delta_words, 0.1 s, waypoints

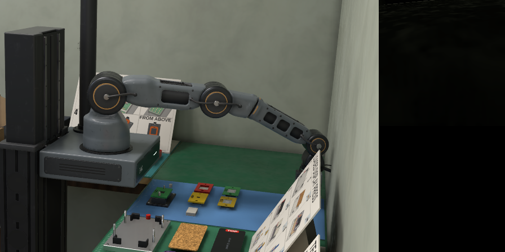R 410 680 1854, 0 100 0, -8 0 -100, 34. Base. Camera 692, 1 24 97, 100 -5 0

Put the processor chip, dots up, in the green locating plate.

R down 2 near 1 tipaway 0 close 6 B501500500
